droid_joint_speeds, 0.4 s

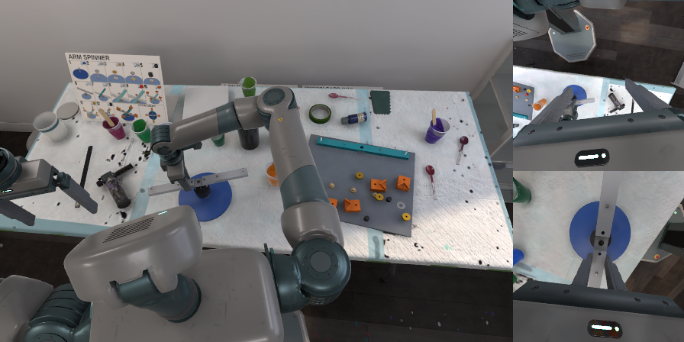R joints 88 7 -102 96 87 -78 0, 533 75 124, 0 0 -100, -100 -1 0, 30. L joints 140 60 -90 137 -41 100 -99, 303 277 484, 0 0 -100, 0 100 0, 128. Torso joints 722. Base. Camera -55 -139 1098, 51 -3 -86, -18 -98 -7

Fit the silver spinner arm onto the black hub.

[-0.03, 0.00, -0.02, -0.01, -0.03, 0.02, 0.00, 1.00, 0.00, 0.00, 0.00, 0.00, 0.00, 0.00, 0.00, 0.00, 0.000, 0.000, 0.000, 0.000]
